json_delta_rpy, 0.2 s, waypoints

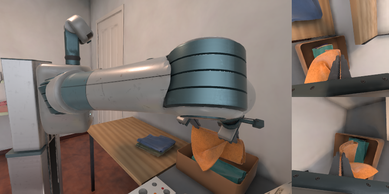R 766 -271 277, 65 37 -66, -62 -26 -74, 7. L 690 -98 276, 68 31 -67, 62 26 74, 4. Base. Camera 217 -743 564, 25 95 -19, 97 -25 4

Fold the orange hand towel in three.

{"right": {"position": {"x": 0.3, "y": -0.3, "z": 0.1}, "rotation": {"roll": 0.0, "pitch": -0.2, "yaw": 0.0}}, "left": {"rotation": {"roll": 0.1, "pitch": -0.1, "yaw": 0.1}}, "base": {"forward": 0.0, "left": -0.1, "turn_left": 0.0}}
